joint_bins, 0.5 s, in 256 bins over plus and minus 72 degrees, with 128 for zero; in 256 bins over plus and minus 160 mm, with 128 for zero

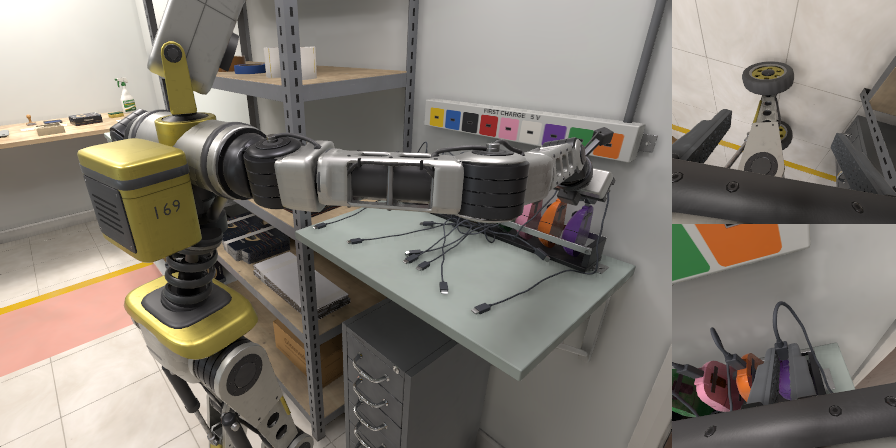R joints 97 74 -103 73 -104 31 22, 606 -559 1079, 80 -16 -58, -20 -98 0, 12. L joints 23 40 -109 46 -42 27 -134, 145 336 523, -23 -31 -92, 96 -24 -16, 110. Torso joints 468. Base. Camera -333 -665 1408, 68 59 -43, 64 -77 -3

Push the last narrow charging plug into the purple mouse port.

124 126 127 124 131 127 126 0 128 128 127 128 128 128 129 255 128 128 128 128
